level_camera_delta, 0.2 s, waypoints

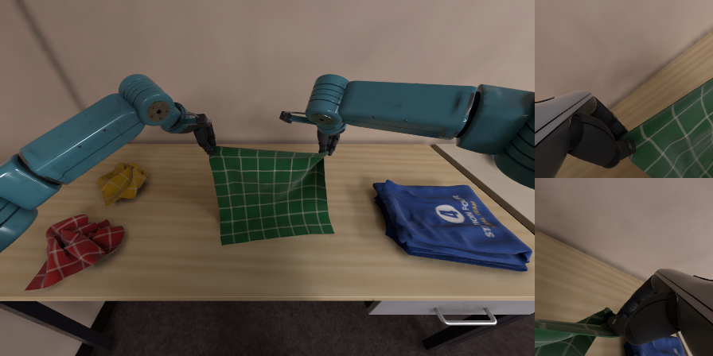R 164 307 482, 7 99 12, 53 -14 84, 0, tips 22 44 123, 16 56 125, 5 48 122. L -155 307 482, 19 98 7, -8 8 -99, 0, tips 15 -45 122, 17 -54 125, 4 -49 123. Base. Head 0 40. Camera 1342, 0 64 77, 100 0 0

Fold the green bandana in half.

R503517519500500500501t496521490i503481492m500500500 L498518519502499500500t503479490i503518492m501504497
